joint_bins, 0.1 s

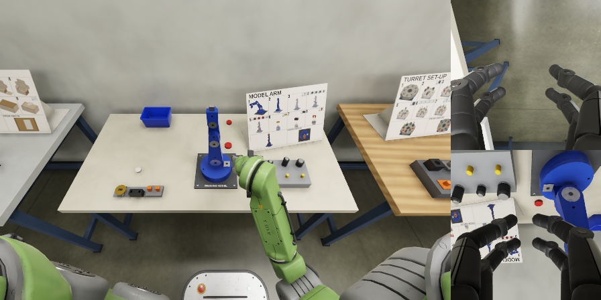R joints -26 -14 27 121 124 117 69, 494 -77 231, 67 0 -74, 1 100 0, 18, tips 18 -18 146, 18 16 145, -18 16 145, -18 -16 145. L joints 75 -15 86 43 117 151 42, 185 604 202, 0 -1 -100, -100 0 0, 58, tips 18 37 146, 18 -37 147, -18 -37 147, -18 37 147. Torso joints 664. Base. Head 0 52. Camera 106 1 804, 61 0 -79, -1 -100 0

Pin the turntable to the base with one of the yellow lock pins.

142 136 133 106 127 149 107 51 128 128 128 128 128 128 128 128 128 128 128 128 128 128 128 128 128 128 128 118 128 128 128 128 128 128 128 128 128 128 128 128 128 128 128 128 128 128
